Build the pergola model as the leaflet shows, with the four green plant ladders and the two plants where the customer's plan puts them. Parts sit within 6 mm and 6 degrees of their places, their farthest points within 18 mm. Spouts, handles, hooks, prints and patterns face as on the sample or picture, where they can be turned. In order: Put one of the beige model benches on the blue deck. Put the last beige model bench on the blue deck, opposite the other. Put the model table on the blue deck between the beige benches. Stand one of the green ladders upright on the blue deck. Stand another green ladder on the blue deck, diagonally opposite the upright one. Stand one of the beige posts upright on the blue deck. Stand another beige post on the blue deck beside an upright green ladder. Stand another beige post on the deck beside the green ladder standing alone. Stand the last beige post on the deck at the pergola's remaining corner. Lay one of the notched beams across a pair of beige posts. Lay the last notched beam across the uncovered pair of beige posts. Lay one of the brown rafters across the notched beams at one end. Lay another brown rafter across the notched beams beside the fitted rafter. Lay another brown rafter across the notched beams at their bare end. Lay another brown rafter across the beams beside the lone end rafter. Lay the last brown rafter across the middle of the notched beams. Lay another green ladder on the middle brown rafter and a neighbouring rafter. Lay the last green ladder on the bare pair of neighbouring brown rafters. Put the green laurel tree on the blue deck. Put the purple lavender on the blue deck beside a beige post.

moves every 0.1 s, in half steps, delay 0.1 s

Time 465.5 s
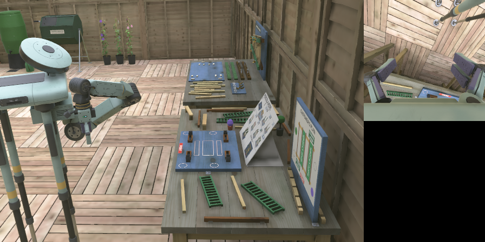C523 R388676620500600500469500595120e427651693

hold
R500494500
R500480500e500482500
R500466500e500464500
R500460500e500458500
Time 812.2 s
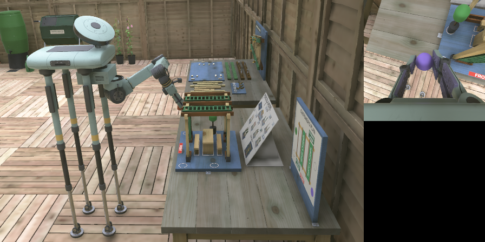C523 R489693770548585521522511403038e456650847

hold
hold
B500500496
B500500486
B500500471
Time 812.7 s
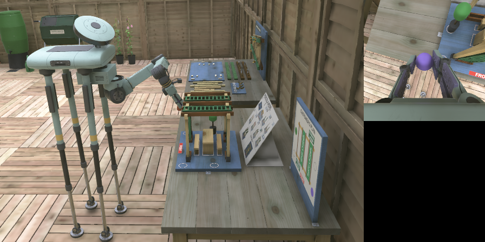C523 R489693769547586520521511403038e456650846

B500499456
B500499445
B500500437
B499500434
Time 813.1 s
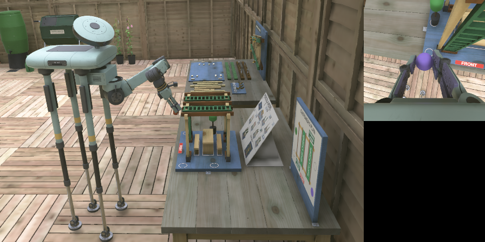C523 R482693749549586514509511401038e459650830

B499500433
B500500438
B500500447
B500500457
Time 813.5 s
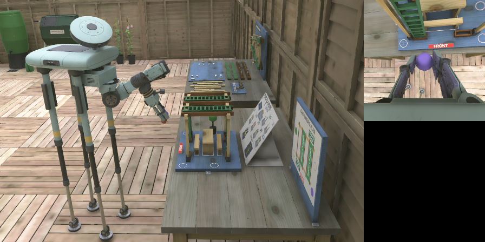C523 R466693720551586505489512401038e460650803

B500500471
B500500486
hold
hold
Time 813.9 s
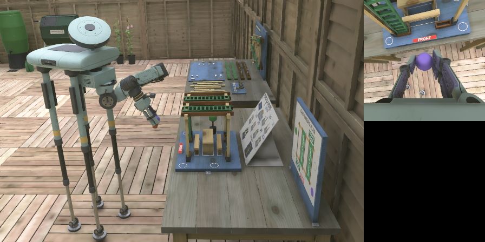C523 R456693707551586500480512403038e458650790

R503488495 B500500499
R508480486498498499500
R524486466498494496500
R542500443495488493500
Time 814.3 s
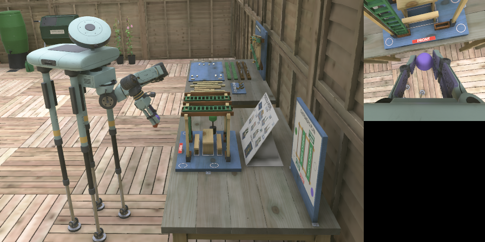C523 R457691705551586499480511403038e458649789

R552518426494484490500
R556534419494482487500
R556544422492482486500
R556548422492482486500
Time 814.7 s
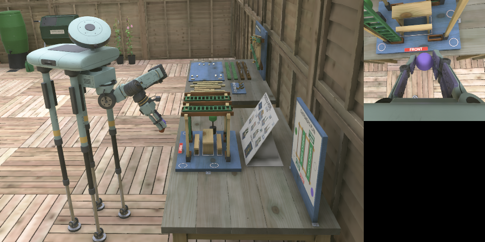C523 R467694690557582503492509401038e457649775

R554550422492482486500
R553550424494482487500
R554554422495482485500
R553556424495482485500
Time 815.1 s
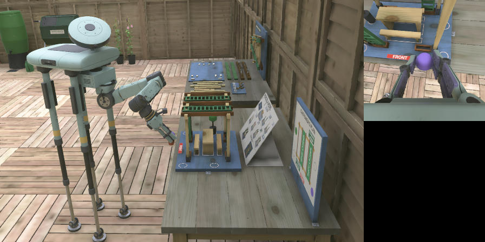C523 R479705674563577508508504400038e455655758

R548556433494486487500
R539552444496490491500
R525542464497496494500
R510528483
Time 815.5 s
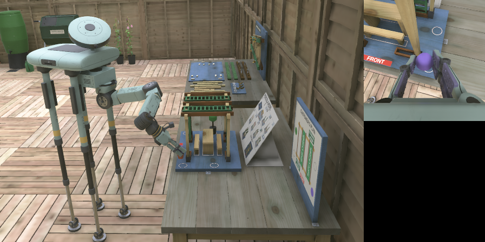C523 R490717659568572515520501402038e450666740

R503514495
R501508498
R500504500
hold
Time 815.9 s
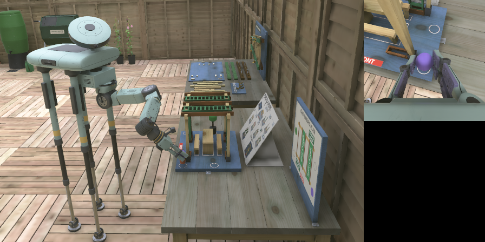C523 R491721657569571514520499402038e450668738

hold
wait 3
R502500501
hold
hold
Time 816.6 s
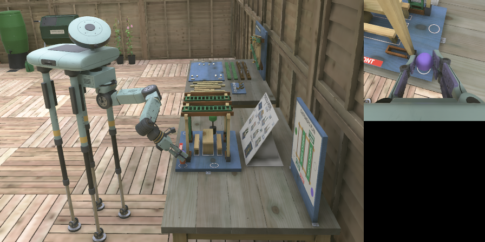C523 R491721657569571513520499402038e450668738

hold
R497506501
R497510501501500498500
R500512500
R500510500
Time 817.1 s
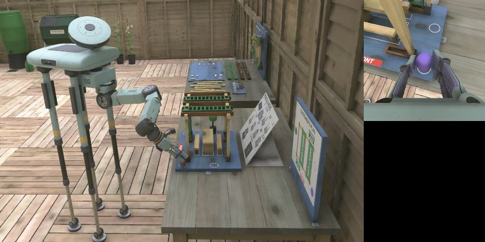C523 R491722657570570514520499402038e450669738

R500510500
R500508500
R500506500
R500502500500500500521
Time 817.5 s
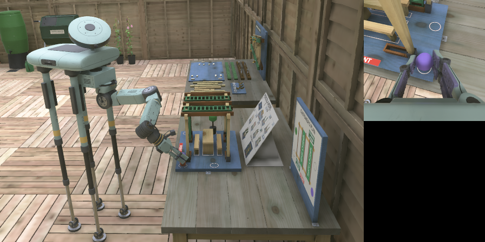C523 R491724657570570514520500402038e450670738

hold
R500500500
hold
hold
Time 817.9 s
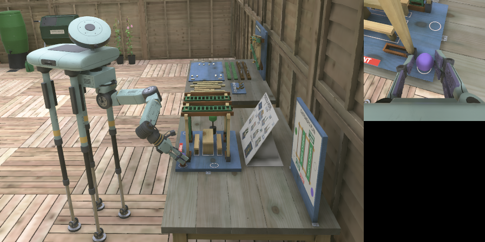C523 R491725657570570514520500402052e450670738

hold
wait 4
R492492498
R481484496
R467472493
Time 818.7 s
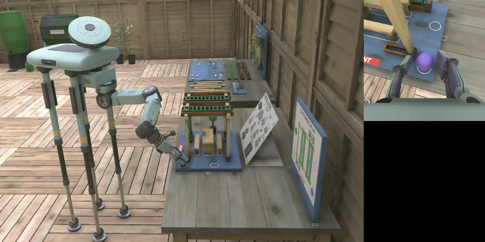C523 R491724657570570514520500402059e450670738

R453462489
R435456481
R423458477
R418460474
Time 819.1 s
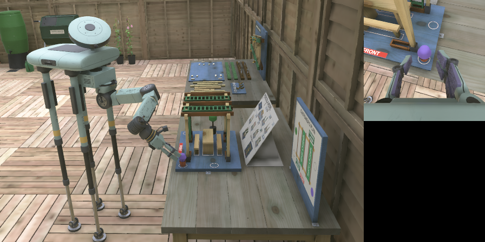C523 R480716654570570513519499402059e447666736

R416462473
R424466475
R435470477
R454482483
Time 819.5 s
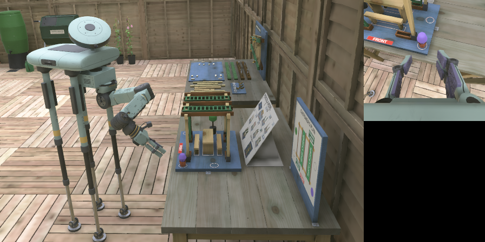C523 R462708649570570513519499402059e440662728

R473490491
R489494496
hold
R500500500
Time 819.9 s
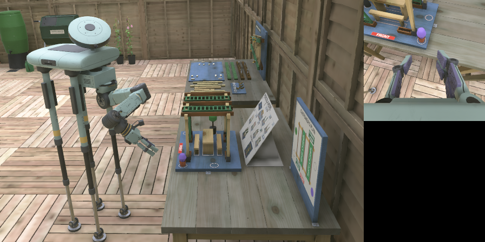C523 R455705646570570514520500402059e436661725

hold
hold
hold
hold
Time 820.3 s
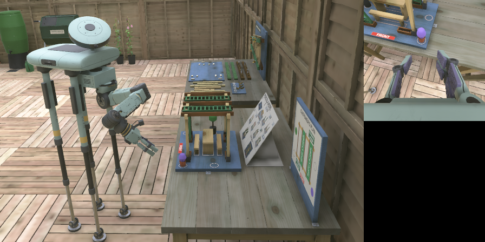C523 R455705646570570514520500402059e436661725

hold
hold
hold
hold
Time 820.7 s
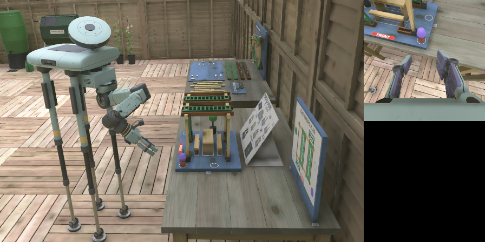C523 R455705646570570514520500402059e436661725

done
